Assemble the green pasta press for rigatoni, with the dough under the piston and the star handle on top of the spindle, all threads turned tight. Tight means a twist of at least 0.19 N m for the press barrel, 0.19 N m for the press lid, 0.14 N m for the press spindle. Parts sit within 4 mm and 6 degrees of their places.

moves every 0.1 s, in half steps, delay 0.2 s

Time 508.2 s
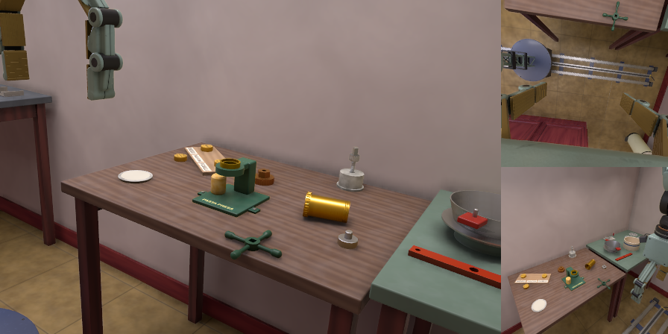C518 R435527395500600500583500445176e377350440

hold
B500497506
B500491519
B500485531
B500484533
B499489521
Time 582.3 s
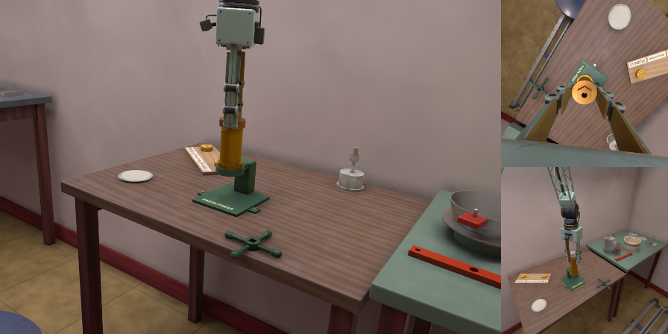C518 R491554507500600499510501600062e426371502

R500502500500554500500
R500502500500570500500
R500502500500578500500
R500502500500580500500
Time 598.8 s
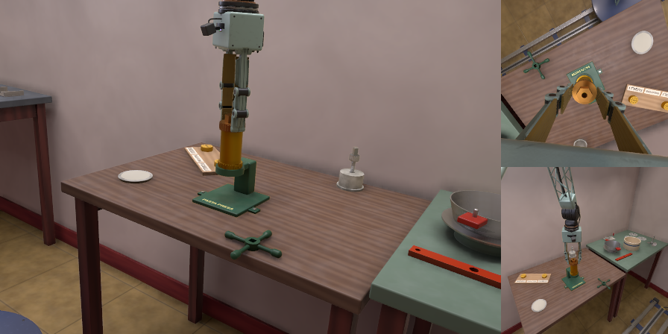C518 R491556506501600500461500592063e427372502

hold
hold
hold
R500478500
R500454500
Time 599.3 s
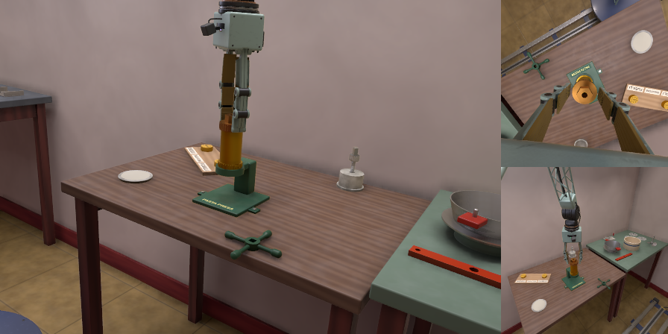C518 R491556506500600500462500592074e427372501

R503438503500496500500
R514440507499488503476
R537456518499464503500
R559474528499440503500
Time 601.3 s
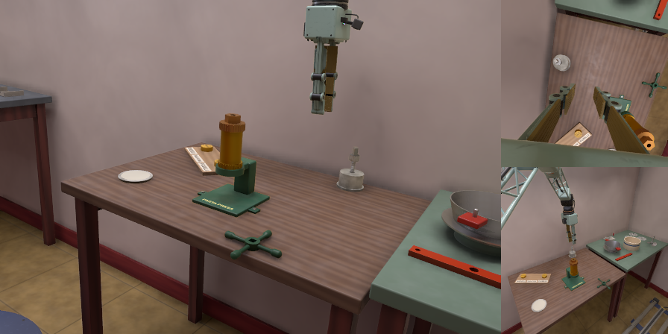C518 R551549537504600496457499410050e447402520

R565530532503426492500
R563532533503426492500
R562538531504426494500
R562542531504426494500
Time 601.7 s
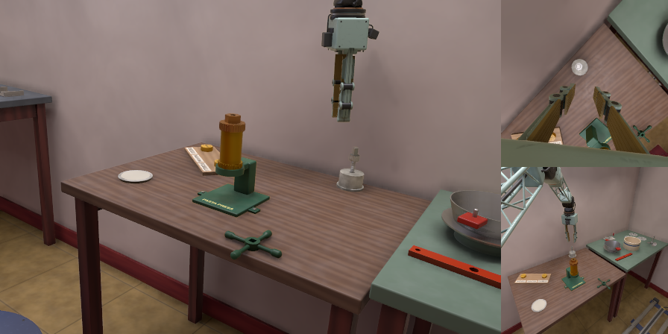C518 R565555545507600501513500401050e455417522

R555554525504444494500
R542564520502470495500
R525558513502488495500
R511544504
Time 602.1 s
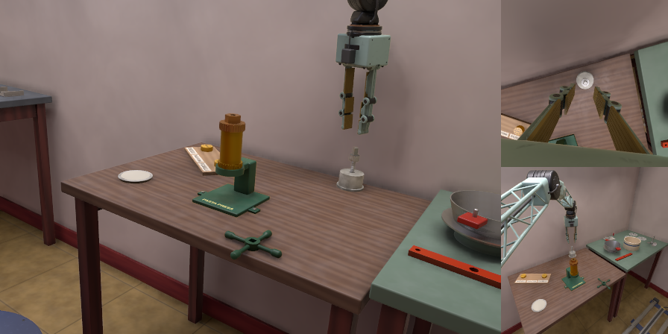C518 R577564551506600505557501418050e463437524

R502522499
hold
hold
hold
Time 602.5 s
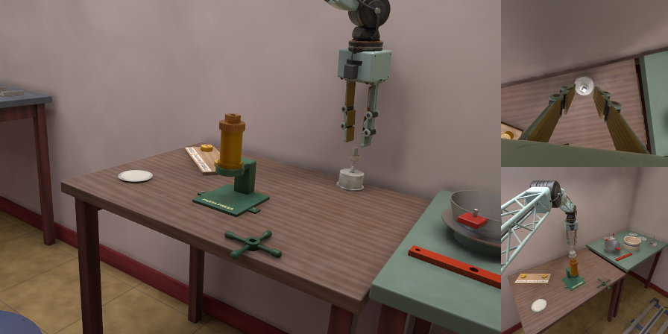C518 R580572552507600506560500420050e465447525

R502518499
R500536500
R500548500
R497544499
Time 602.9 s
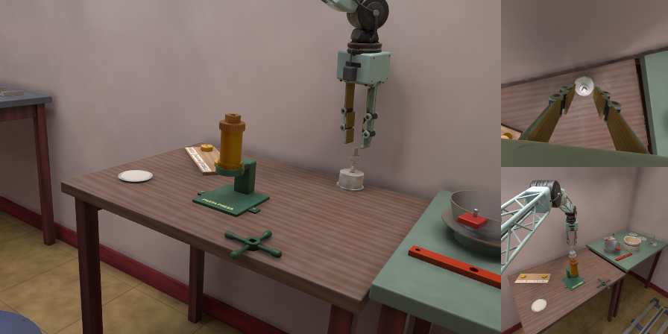C518 R580575552508599506560500420050e465447525

R499536498
R500526500502500499470
R500512500
hold
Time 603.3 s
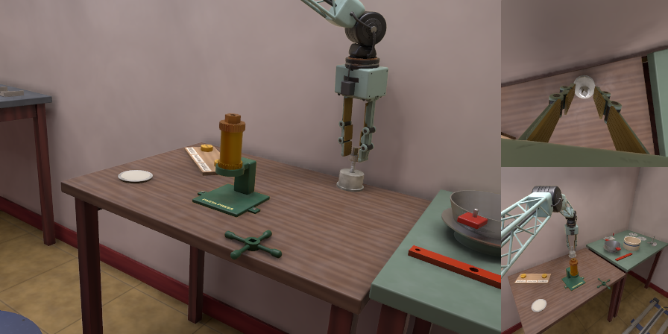C518 R579584552508599506560500420050e466452525

hold
hold
hold
R500498500
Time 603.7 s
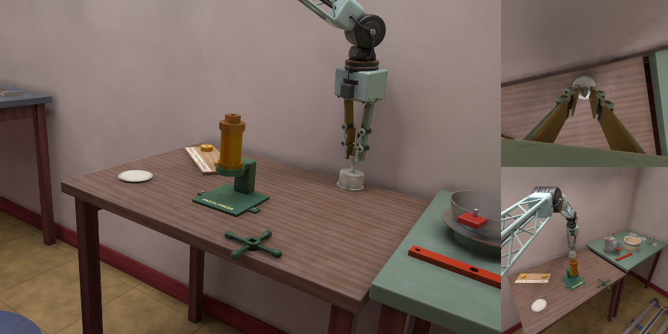C518 R579585552508599507560501420027e467453524

R500480500
R500460500500500500490
R500444500
R498440501498498501500
R489430496498484501500
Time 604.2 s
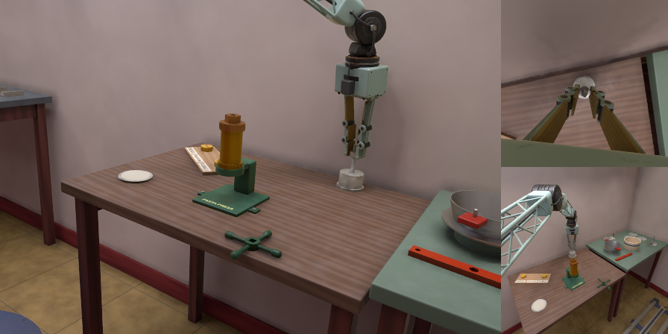C518 R579580552509599507560500420027e466450524

R480416489500468500500
R459410477501450502500
R439412468499436503500
R424420462500430504500
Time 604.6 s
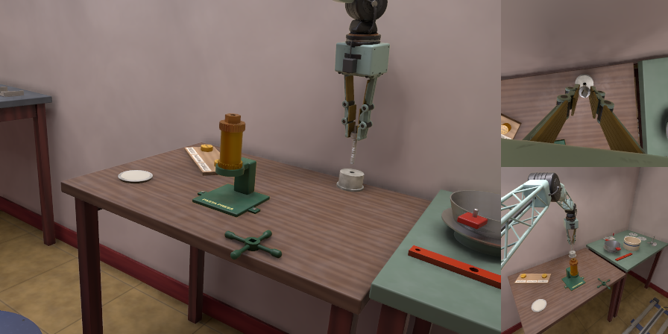C518 R577565551509599507569499428027e463437523

R415426457498428505500
R413434454498428505500
R411438453499426507500
R406442452499426507500
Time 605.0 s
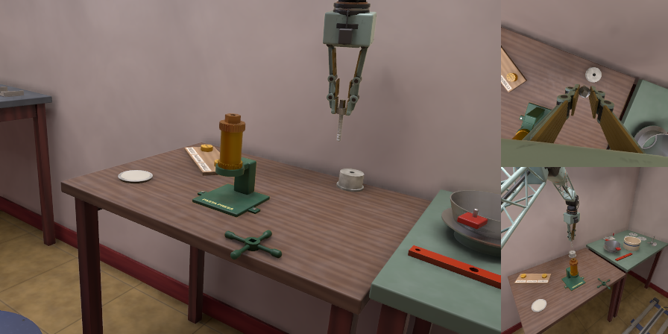C518 R562548543506599510596497471027e453411517

R403448450498424505500
R400450449498424505500
R399450447496424506500
R399456447496424506500
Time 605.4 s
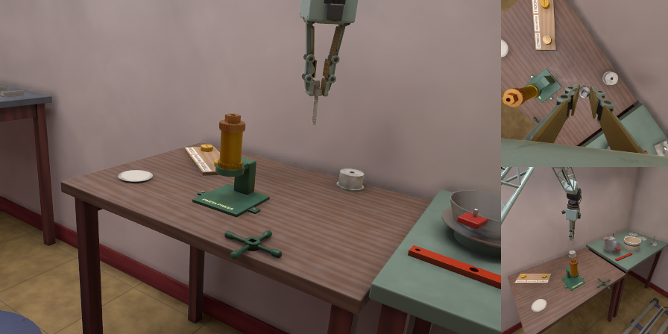C518 R542535532500599511596497527027e441390510

R396458446496424506500
R396464446496424506500
R394468445496424506500
R400478449498434505500
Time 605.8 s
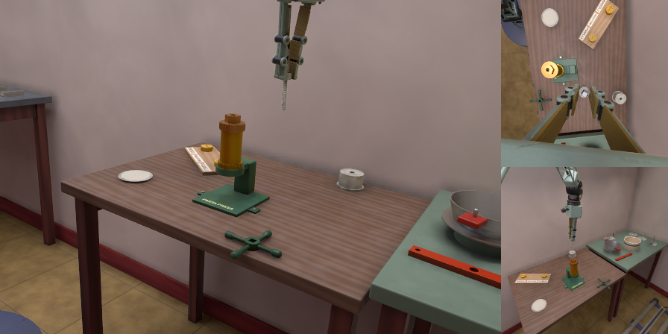C518 R519526521495600508566498575027e428373505

R411488453499448507500
R433504462499468507500
R457520478498488505500
R478530490
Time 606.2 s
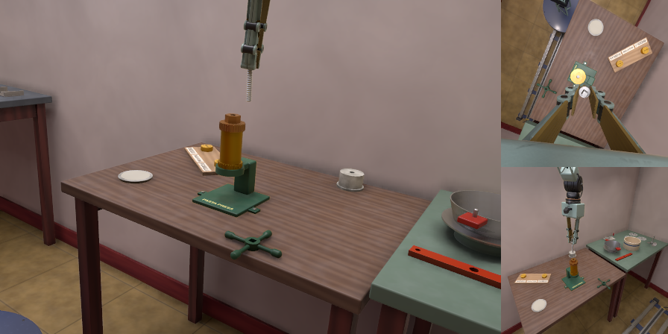C518 R498520510492600503522498598027e414360500

R494530496
R499518498
R500506500
hold
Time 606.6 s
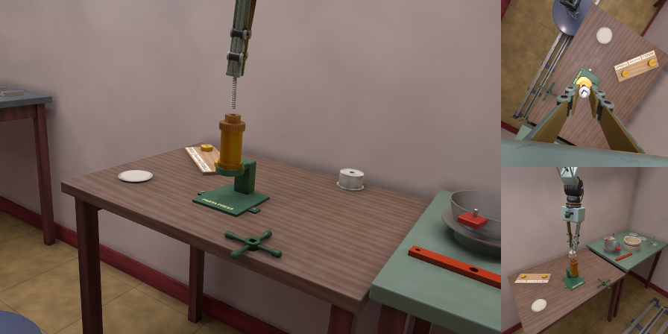C518 R492526506490599502517500599027e415360499

hold
R501506502
R501512502498500501500
R502516499
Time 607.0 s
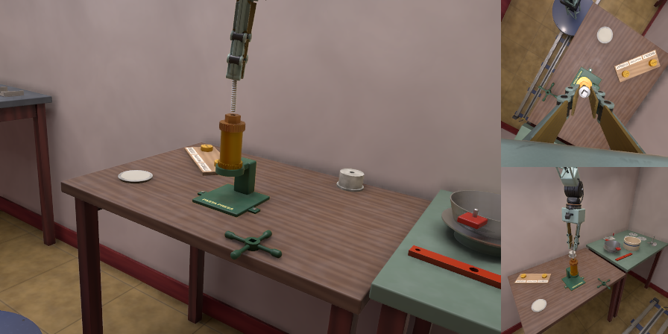C518 R492527506490599502517500599027e415361499

R500516500
R500516500
R500514500
R500506500
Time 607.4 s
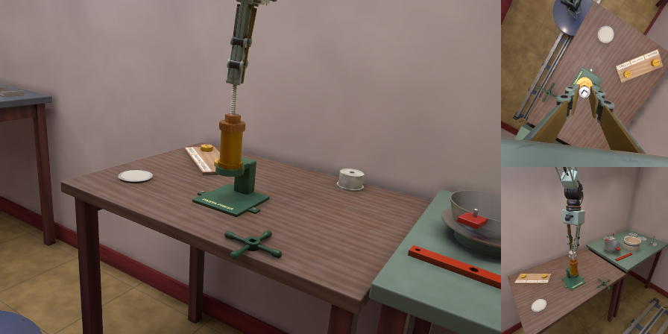C518 R492529506489599501517501599027e417363500

hold
hold
R500504500500528500500
R500502500500558500500
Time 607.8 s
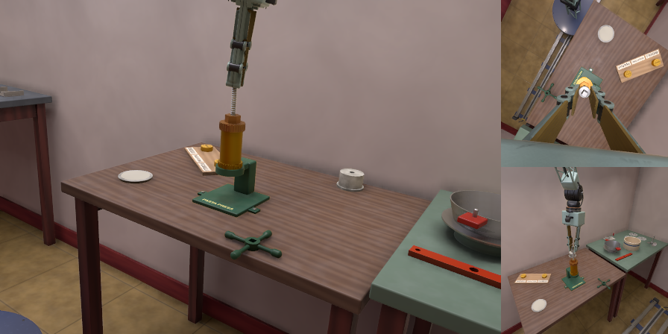C518 R492531506489599501517501599027e418363500

R499502498500576500500
R499502498500584500500
R499502498500588500500
R500502500500588500500
